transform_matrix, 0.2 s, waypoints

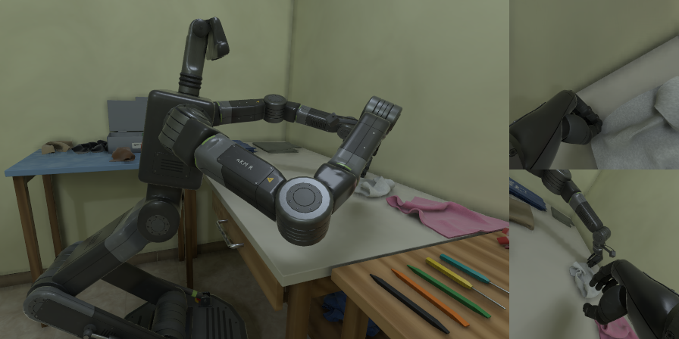R 544 -149 955, 16 34 -93, 38 85 37, 32, tips 15 23 125, 21 70 125, 4 71 125, -12 71 122, -28 73 109. L 743 155 816, -3 -2 -100, -92 -39 4, 0, tips 15 -42 124, 21 -49 125, 4 -50 125, -13 -47 122, -28 -49 110. Base. Camera 105 -900 1139, 17 95 -26, 99 -17 4
right matrix: -0.911 0.382 0.156 0.544 0.413 0.845 0.340 -0.149 -0.002 0.374 -0.927 0.955; gripper: 0.032; thumb: 0.015 0.023 0.125; index: 0.021 0.070 0.125; middle: 0.004 0.071 0.125; ring: -0.012 0.071 0.122; little: -0.028 0.073 0.109
left matrix: 0.388 -0.921 -0.032 0.743 -0.922 -0.387 -0.023 0.155 0.008 0.039 -0.999 0.816; gripper: 0.000; thumb: 0.015 -0.042 0.124; index: 0.021 -0.049 0.125; middle: 0.004 -0.050 0.125; ring: -0.013 -0.047 0.122; little: -0.028 -0.049 0.110
base: 0.000 0.000 0.000

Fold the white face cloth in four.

right matrix: -0.911 0.382 0.156 0.545 0.412 0.845 0.340 -0.149 -0.002 0.374 -0.927 0.955; index: 0.021 0.070 0.126; middle: 0.004 0.071 0.126
left matrix: 0.386 -0.922 -0.038 0.740 -0.923 -0.385 -0.020 0.155 0.004 0.042 -0.999 0.823; thumb: 0.019 -0.073 0.108; index: 0.019 -0.031 0.117; middle: 0.005 -0.040 0.120; little: -0.027 -0.049 0.110
